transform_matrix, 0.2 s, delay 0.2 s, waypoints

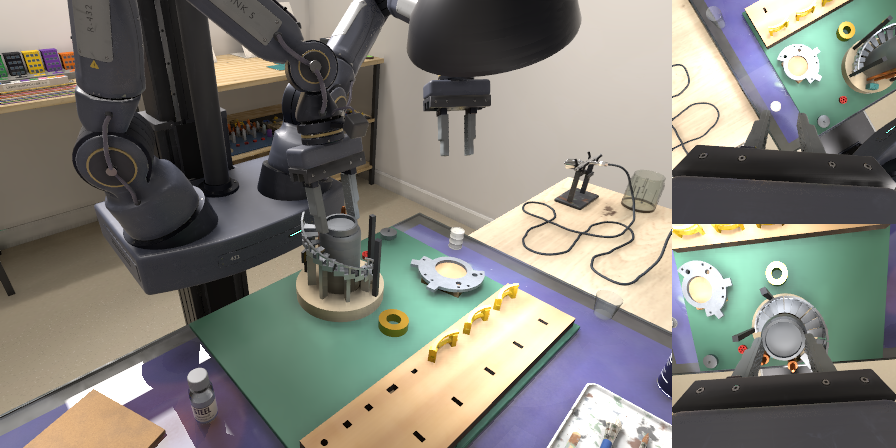R 348 22 151, 26 0 -97, 0 -100 0, 53. L 359 302 199, 35 -24 -91, -57 -82 0, 35. Base. Camera 795 -361 488, -66 56 -51, 65 76 0
right matrix: 0.966 0.000 0.258 0.348 -0.001 -1.000 0.003 0.022 0.258 -0.003 -0.966 0.151; gripper: 0.053
left matrix: 0.743 -0.572 0.347 0.359 -0.517 -0.820 -0.244 0.302 0.424 0.002 -0.905 0.199; gripper: 0.035
base: 0.000 0.000 0.000

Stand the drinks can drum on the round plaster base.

right matrix: 0.969 0.000 0.246 0.348 0.000 -1.000 0.003 0.022 0.246 -0.003 -0.969 0.150; gripper: 0.061
left matrix: 0.749 -0.565 0.345 0.359 -0.513 -0.825 -0.238 0.302 0.419 0.002 -0.908 0.199
